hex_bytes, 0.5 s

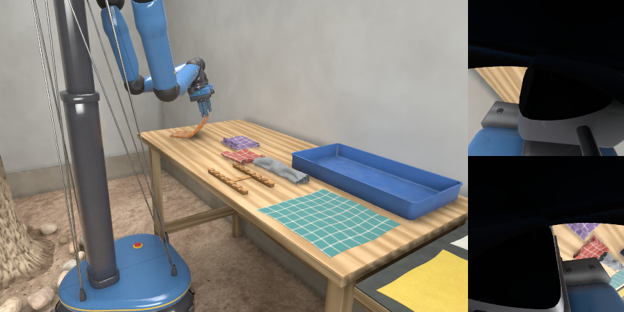R -136 348 1635, 22 97 0, 97 -22 -12, 6. L -126 345 1731, 23 97 -4, -97 23 12, 5. Base. Camera 478, 0 32 95, 100 -1 0

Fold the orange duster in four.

7FC86860C6DF844742FFF8097E35FD92B7C673DFFF800800800
